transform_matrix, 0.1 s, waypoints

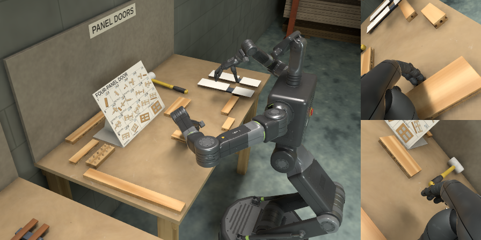R 400 -254 151, 0 0 -100, 94 34 0, 96, tips 15 -12 123, 21 106 124, 4 106 125, -13 107 122, -28 104 102. L 419 175 19, 0 -1 -100, 2 100 -1, 77, tips 15 0 124, 24 -92 125, 7 -92 125, -10 -41 62, -21 -39 56. Base. Camera -135 1474 1100, 35 -74 -57, -90 -44 1
right matrix: -0.340 0.940 0.000 0.400 0.940 0.340 0.003 -0.254 0.002 0.001 -1.000 0.151; gripper: 0.096; thumb: 0.015 -0.012 0.123; index: 0.021 0.106 0.124; middle: 0.004 0.106 0.125; ring: -0.013 0.107 0.122; little: -0.028 0.104 0.102
left matrix: -1.000 0.015 -0.001 0.419 0.015 1.000 -0.006 0.175 0.001 -0.006 -1.000 0.019; gripper: 0.077; thumb: 0.015 0.000 0.124; index: 0.024 -0.092 0.125; middle: 0.007 -0.092 0.125; ring: -0.010 -0.041 0.062; little: -0.021 -0.039 0.056
base: 0.000 0.000 0.000

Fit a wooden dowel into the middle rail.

right matrix: -0.341 0.940 0.009 0.400 0.940 0.341 0.004 -0.254 0.000 0.010 -1.000 0.151
left matrix: -1.000 0.012 0.002 0.418 0.012 1.000 -0.009 0.176 -0.002 -0.009 -1.000 0.030; index: 0.024 -0.093 0.125; ring: -0.010 -0.042 0.064; little: -0.021 -0.040 0.059
